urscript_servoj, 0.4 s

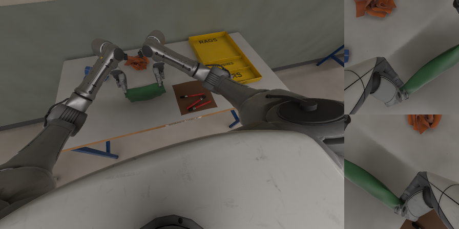R joints 49 23 -42 87 60 -111 60, 590 -96 903, -73 5 -68, 68 -5 -73, 0, tips 17 39 134, 19 54 135, 7 49 68, -11 47 60. L joints 50 20 -38 82 55 -114 47, 604 112 903, -74 6 -67, -67 5 74, 0, tips 17 -39 134, 18 -54 135, 7 -48 67, -11 -47 60. Torso joints 785. Base. Camera 117 -19 1462, 41 -14 -90, -31 -95 0
servoj([0.8586, 0.4056, -0.7264, 1.5192, 1.0467, -1.9357, 1.0430]) # right
rq_move(255) # right
set_thumb([0.017, 0.039, 0.134]) # right
set_index([0.019, 0.054, 0.135]) # right
set_middle([0.007, 0.049, 0.068]) # right
set_ring([-0.011, 0.047, 0.060]) # right
servoj([0.8653, 0.3532, -0.6654, 1.4238, 0.9589, -1.9818, 0.8142]) # left
rq_move(255) # left
set_thumb([0.017, -0.039, 0.134]) # left
set_index([0.018, -0.054, 0.135]) # left
set_middle([0.007, -0.048, 0.067]) # left
set_ring([-0.011, -0.047, 0.060]) # left
set_torso([0.785])
set_base([0.000, 0.000, 0.0000])

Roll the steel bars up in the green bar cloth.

servoj([0.9107, 0.4173, -0.7642, 1.4366, 1.1251, -1.9087, 1.0187]) # right
set_thumb([0.022, 0.083, 0.111]) # right
set_index([0.027, 0.013, 0.108]) # right
set_middle([0.007, 0.048, 0.068]) # right
set_ring([-0.011, 0.046, 0.060]) # right
servoj([0.9236, 0.3635, -0.7144, 1.3360, 1.0382, -1.9515, 0.8095]) # left
set_thumb([0.023, -0.082, 0.111]) # left
set_index([0.027, -0.013, 0.107]) # left
set_middle([0.007, -0.048, 0.068]) # left
set_ring([-0.011, -0.046, 0.060]) # left
set_base([0.000, 0.000, -0.0001])
